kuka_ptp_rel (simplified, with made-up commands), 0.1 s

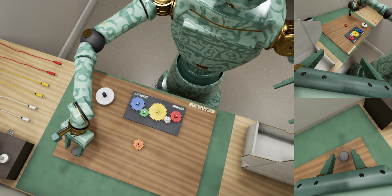R joints 90 42 -68 72 78 -84 -116, 741 -355 865, 54 -12 -83, -20 -98 1, 48. L joints 31 61 38 140 -103 116 -35, 364 271 1053, 42 -65 -63, -82 -57 4, 110. Torso joints 190. Base. Camera 764 -58 1739, -34 -12 -93, -37 93 1

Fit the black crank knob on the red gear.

R: PTP_REL {A1 -0.72, A2 0.07, A3 -0.11, A4 -0.01, A5 -0.68, A6 0.94, A7 -0.12}
L: PTP_REL {A1 0.05, A2 0.01, A3 0.01, A4 0.04, A5 0.03, A6 0.00, A7 0.06}
